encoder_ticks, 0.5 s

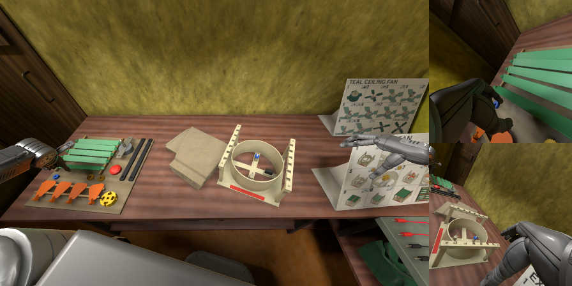R joints -11 85 17 116 115 -50 -24, 449 -300 1083, 11 28 -95, 71 65 27, 81, tips 13 -10 103, 18 89 104, 3 90 105, -11 90 102, -24 88 86. L joints 99 104 -125 87 48 -51 82, 301 704 880, 0 -1 -100, -25 -97 1, 20, tips 13 -17 104, 13 -62 106, 6 -37 62, -8 -34 55, -18 -33 50. Torso joints 751. Base. Head 14 49. Camera 127 20 1418, 64 16 -75, 24 -97 0
1921,3018,2239,3368,3356,1484,1772,81,13,-10,103,18,89,104,3,90,105,-11,90,102,-24,88,86,3179,3235,627,3039,2594,1466,2983,20,13,-17,104,13,-62,106,6,-37,62,-8,-34,55,-18,-33,50,751,0,0,2048,2209,2602

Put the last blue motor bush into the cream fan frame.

1921,3018,2240,3368,3356,1483,1772,81,13,-10,103,18,89,104,3,90,105,-11,90,102,-24,88,86,3125,3113,515,2763,2775,1622,2963,20,13,-16,104,13,-62,106,6,-37,62,-8,-34,55,-18,-33,50,751,0,0,2048,2209,2602
